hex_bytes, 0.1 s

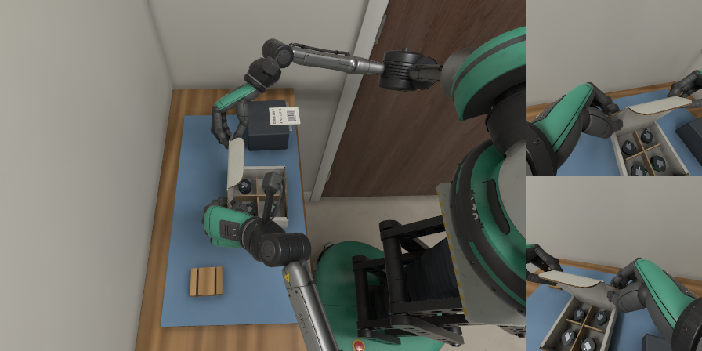R -68 639 456, 0 74 -67, -100 -1 -2, 0, tips 16 42 122, 20 54 124, 4 55 124, -12 54 121, -28 54 109. L -69 639 302, -1 74 67, 100 0 2, 5, tips 15 -33 125, 21 -53 126, 4 -52 126, -12 -52 121, -27 -53 110. Base. Camera 799, 1 87 50, 100 -1 0

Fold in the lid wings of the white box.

7FC7E68077C88007CDFFF7FF8127F88008008008008008008008008008008008007F98168048437F583CFFF8147827BD7F984A7DF8008257F2800800800800800800800800800
